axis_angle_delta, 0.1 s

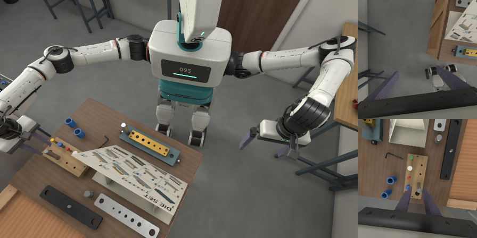R 533 -530 165, 0 1 -100, 96 -28 -1, 37. L 407 330 298, 0 0 -100, 0 -100 0, 128. Base. Camera 678 58 910, -47 -6 -88, -19 98 4

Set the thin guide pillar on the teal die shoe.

right position: 0.4 -0.7 -1.5; rotation: -0.82 -0.54 0.20 0.5
left position: 0.0 0.0 0.0
base: 0.0 0.0 0.0
